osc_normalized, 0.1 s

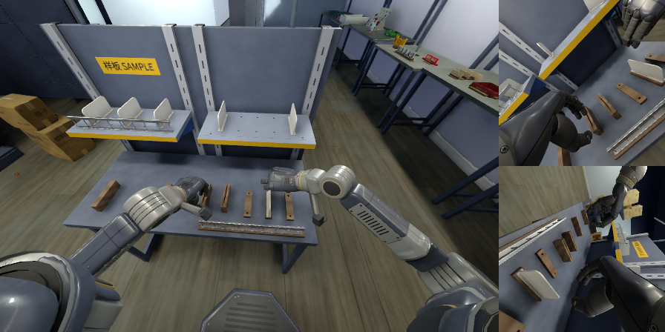R 488 -56 177, 58 9 -81, -5 100 8, 30, tips 15 24 125, 24 69 125, 6 70 125, -10 40 66, -22 39 60. L 404 195 184, 15 3 -99, -98 14 -14, 30, tips 15 -24 124, 24 -69 125, 6 -69 125, -10 -40 66, -21 -39 60. Base. Camera 112 7 684, 67 6 -74, 8 -100 0

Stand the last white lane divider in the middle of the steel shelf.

[0.005, 0.016, -0.101, -0.001, 0.006, -0.001, 0.38, 0.000, 0.000, 0.000, 0.000, 0.000, 0.000, 0.000, 0.000, 0.000, 0.000, 0.000, 0.000, 0.000, 0.000, 0.000, -0.044, 0.004, -0.123, -0.021, 0.029, 0.071, 0.37, 0.000, 0.000, 0.000, 0.000, 0.000, 0.000, 0.000, 0.000, 0.000, 0.000, 0.000, 0.000, 0.000, 0.000, 0.000, 0.000, 0.000, 0.000]
